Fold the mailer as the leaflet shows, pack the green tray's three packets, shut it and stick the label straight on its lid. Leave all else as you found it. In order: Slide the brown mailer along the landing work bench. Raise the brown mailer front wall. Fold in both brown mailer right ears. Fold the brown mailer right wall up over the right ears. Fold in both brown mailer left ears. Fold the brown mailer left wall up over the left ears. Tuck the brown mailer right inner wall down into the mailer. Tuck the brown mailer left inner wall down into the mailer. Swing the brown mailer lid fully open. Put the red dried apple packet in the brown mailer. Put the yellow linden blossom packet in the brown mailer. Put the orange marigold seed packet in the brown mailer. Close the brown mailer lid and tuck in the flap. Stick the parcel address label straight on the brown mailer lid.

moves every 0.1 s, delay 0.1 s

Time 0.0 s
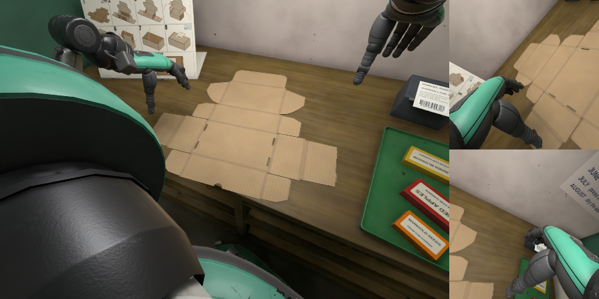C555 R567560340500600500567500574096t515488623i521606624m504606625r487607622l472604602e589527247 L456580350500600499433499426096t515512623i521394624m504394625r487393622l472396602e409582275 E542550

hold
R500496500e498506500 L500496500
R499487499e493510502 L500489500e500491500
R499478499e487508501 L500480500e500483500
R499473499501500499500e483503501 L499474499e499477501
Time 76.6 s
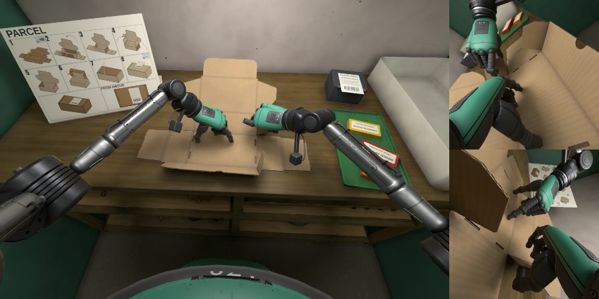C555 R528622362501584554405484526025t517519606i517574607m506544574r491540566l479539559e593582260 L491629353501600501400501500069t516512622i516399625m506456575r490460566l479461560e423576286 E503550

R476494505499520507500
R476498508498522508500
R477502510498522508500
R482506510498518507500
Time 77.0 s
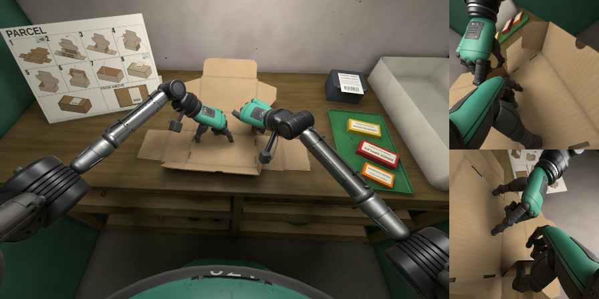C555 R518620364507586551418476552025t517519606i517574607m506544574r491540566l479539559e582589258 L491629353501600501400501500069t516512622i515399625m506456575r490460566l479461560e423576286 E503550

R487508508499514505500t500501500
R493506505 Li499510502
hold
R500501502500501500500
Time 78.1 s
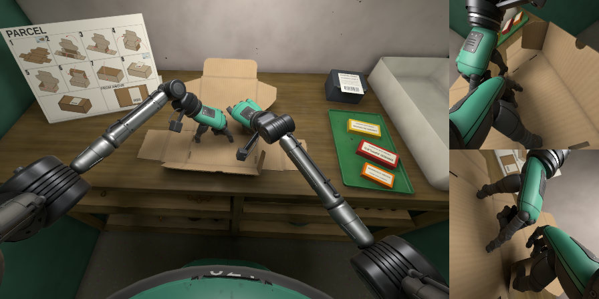C555 R514622366510587549430472565024t516520606i517574607m506544574r491540566l479539559e569594256 L491629353501600501400501500069t516512622i515399625m506456575r490460566l479461560e423576286 E503550

hold
Rt501500500
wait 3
Rt500499500
hold
hold
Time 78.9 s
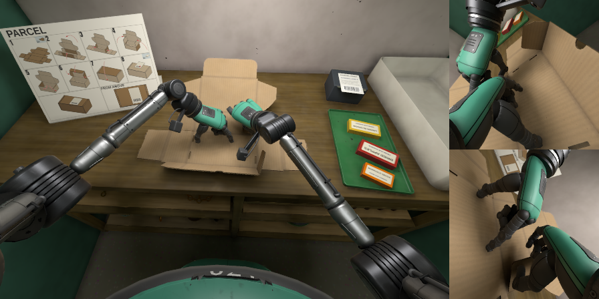C555 R514622366510587549430472565024t517520606i517574607m506544574r491540566l479539559e569594256 L491629353501600501400501500069t516512622i515399625m506456575r490460566l479461560e423576286 E503550

hold
Rt501500500
hold
hold
Rt501500500
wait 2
Rt502501500
hold
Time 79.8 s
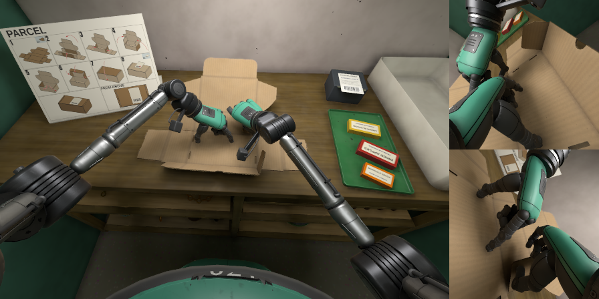C555 R514622366510587549430472565025t518519606i517574607m506544574r491540566l479539559e569594256 L491629353501600501400501500069t516512622i515399625m506456575r490460566l479461560e423576286 E503550

hold
hold
hold
Rt499500500
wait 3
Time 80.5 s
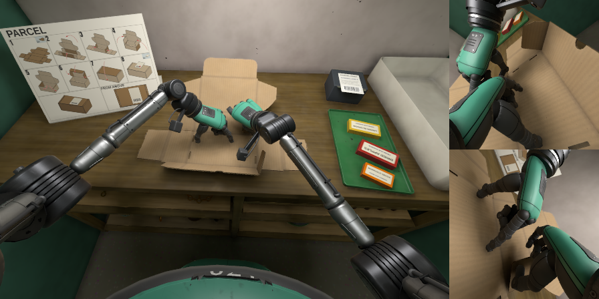C555 R514622366510587549430472565024t518519606i517574607m506544574r491540566l479539559e569594256 L491629353501600501400501500069t516511622i515399625m506456575r490460566l479461560e423576286 E503550

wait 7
Rt499499500
hold
R502500500500497499500
R506498497500493497500t501500500
R512496494501487495500
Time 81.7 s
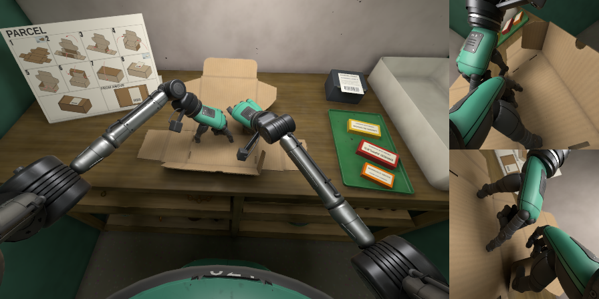C555 R514622366510587549429472564025t517519606i517574607m506544574r491540566l479539559e570594256 L491629353501600501400501500069t516511622i515399625m506456575r490460566l479461560e423576286 E503550

R518496493502483493500t502500500
R521499493501480492500
R522502495501479493500t499501500
R524502495500479493500t498501500
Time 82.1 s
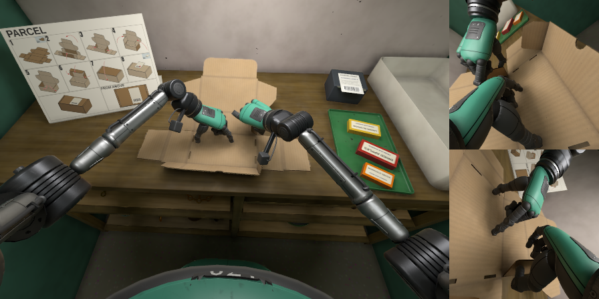C555 R520620363507585552414478546025t519519606i517574607m506544574r491540566l479539559e584588258 L491629353501600501400501500069t516512622i515399625m506456575r490460566l479461560e423576286 E503550

R526500494500481494500
R527490490500486495500
R529478485500493498500t499500500
R537480483498497500500
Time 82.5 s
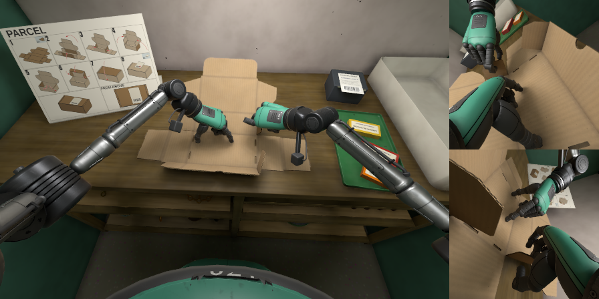C555 R531619359501584554404486523024t517519606i517574607m506544574r491540566l479539559e597578259 L491629353501600501400501500069t516512622i515399625m506456575r490460566l479461560e423576286 E503550

R549495486494499502500
R551512487486498503500
R544522484477496505500
R535526481472495507500
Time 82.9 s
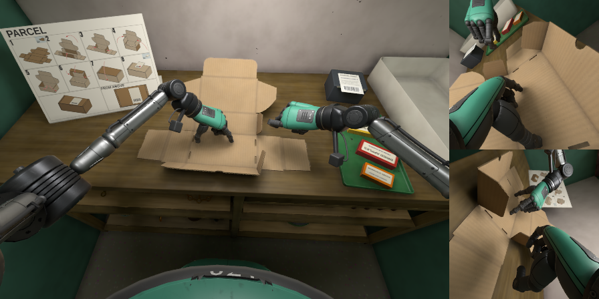C555 R548616352498588547403486521024t516519606i517574607m506544574r491540566l479539559e608571253 L491629353501600501400501500069t516511622i515399625m506456575r490460566l479461560e423577286 E503550

R530528479471495507500
R524528482475496506500
R516527488483497504500
R507524494491498502500
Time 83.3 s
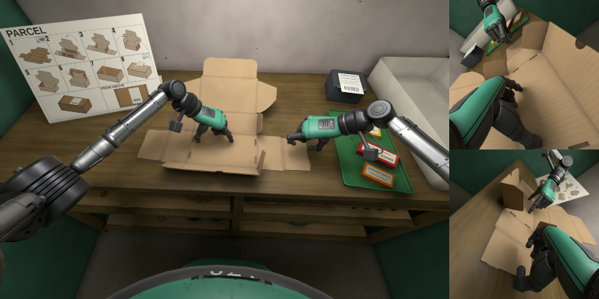C555 R561626342486598512403484520024t516519606i517574607m506544574r491540566l479539559e607570256 L491629353501600501400501500069t516512622i515399625m506456575r490460566l479461560e423576286 E503550

R502518499496499500500
R500511501
hold
Rt500499501
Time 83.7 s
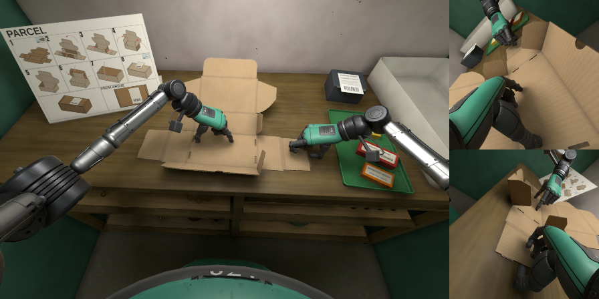C555 R563632340484599503403484519024t517520606i517574607m506544574r491540566l479539559e605572258 L491629353501600501400501500069t516511622i515399625m506456575r490460566l479461560e423577286 E503550

hold
Rt500498501 Li500510502
hold
Rt500498502
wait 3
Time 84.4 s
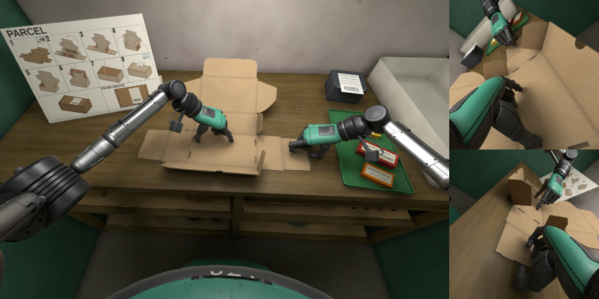C555 R563632340485599503403485520024t517520606i517574607m506544574r491540566l479539559e605572258 L491629353501600501400501500069t516511622i515399625m506456575r490460566l479461560e423577286 E503550

Rt499498502
Rt499497502
hold
hold
Li501510502
hold
hold
hold
hold
Rt499497502
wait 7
R499508501
R496508502t500497502
R493507502
R491507502t500498502
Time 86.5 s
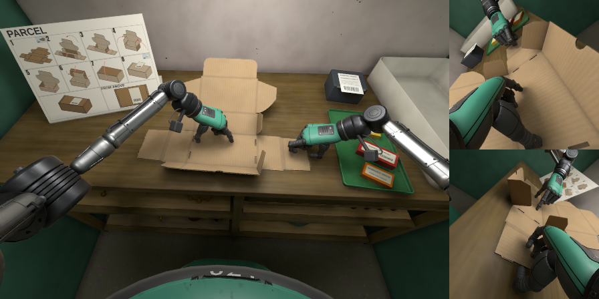C555 R562632341486599503403485520025t517518606i517574607m506544574r491540566l479539559e605572258 L491629353501600501400501500069t516511622i515399625m506456575r490460566l479461560e423577286 E503550

R490507501
R491506501
R494501501499500499500t501500501 Li500510502
R494495501499500496500t502501500
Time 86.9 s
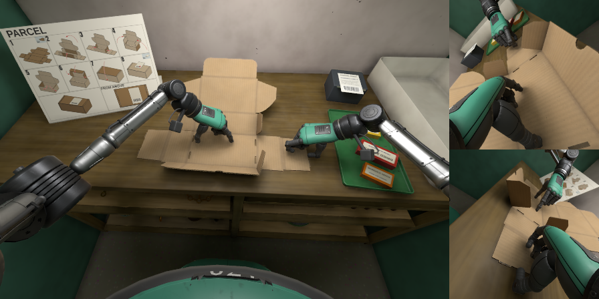C555 R560632341486599503403486520028t516516608i517574607m506544574r491540566l479539559e604572259 L491629353501600501400501500069t516512622i516399625m506456575r490460566l479461560e423577286 E503550

R491484501501500492500t503503499
R485474502503500489500
R476472503505501486500t503505498
R468475503507502485500t503506497 L497512499499499502500i499509502
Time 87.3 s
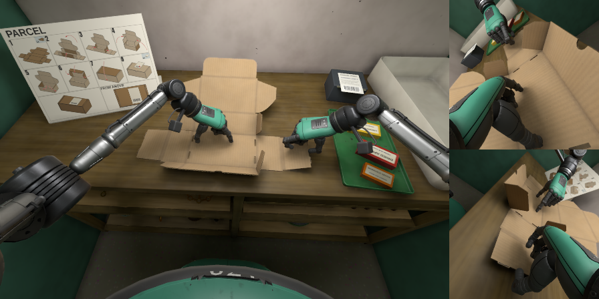C555 R557625341499600505402498519029t518515609i517574607m506544574r491540566l479539559e606569259 L491629353502600501400502500068t517511622i516401625m506456575r490460566l479461560e423577286 E503550

R461483504510501489500
R457492505510501494500t501508496
R459504504506500498500t500508497
R466514503t500508497 Li501504501
